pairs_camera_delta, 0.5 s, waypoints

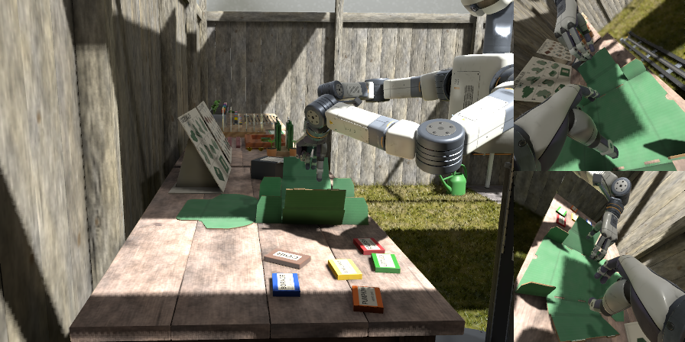R 202 -84 1571, -16 99 4, -35 -2 -93, 38, tips 15 22 125, 24 76 126, 6 73 125, -9 40 66, -21 39 59. L 169 1 1393, -3 96 29, 9 29 -95, 96, tips 15 12 123, 23 -106 124, 6 -106 125, -10 -40 66, -21 -39 60. Base. Camera 428, 0 -98 -21

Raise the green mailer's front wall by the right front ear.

R: position x=+46 y=-1 z=-4 rotation rx=+4.0 ry=-5.5 rz=-0.3 grip=-14 thumb thumb_x=+0 thumb_y=+4 thumb_z=+0 index index_x=+0 index_y=-8 index_z=+0 middle middle_x=+0 middle_y=-6 middle_z=+0 ring ring_x=+0 ring_y=+0 ring_z=+0 little little_x=+0 little_y=-1 little_z=+0 | L: position x=+2 y=+87 z=+37 rotation rx=-4.4 ry=+7.7 rz=+0.5 thumb thumb_x=+1 thumb_y=+0 thumb_z=+0 index index_x=+0 index_y=+1 index_z=+0 middle middle_x=+0 middle_y=+0 middle_z=+0 little little_x=+0 little_y=+0 little_z=+0 | base forward=+0 left=+0 turn_left=+0.0
